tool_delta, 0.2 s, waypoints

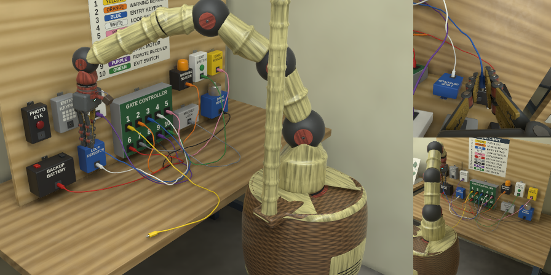R -390 736 1515, -7 100 2, -39 0 -92, 12. Base. Camera 1733, 0 43 90, 100 0 0

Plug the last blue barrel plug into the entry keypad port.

R475483481502500518488 B500500500
